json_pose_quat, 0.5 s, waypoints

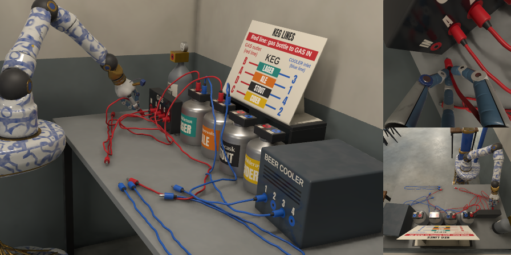R 602 250 828, 55 13 -83, -77 -32 -56, 3, tips 0 -3 148, 15 8 146, -4 7 147. Base. Camera -202 -1684 1478, 46 82 -33, 88 -47 6
{"arm": {"position": [0.602, 0.250, 0.828], "rotation": [0.219, -0.789, 0.540, -0.197], "gripper": 0.003, "thumb": [0.000, -0.003, 0.148], "index": [0.015, 0.008, 0.146], "middle": [-0.004, 0.007, 0.147]}, "base": [0.000, 0.000, 0.000]}

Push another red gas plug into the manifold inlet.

{"arm": {"position": [0.603, 0.250, 0.829], "rotation": [0.218, -0.790, 0.539, -0.195], "gripper": 0.000, "thumb": [0.000, 0.005, 0.144], "index": [0.011, 0.006, 0.144], "middle": [0.001, 0.000, 0.143]}}
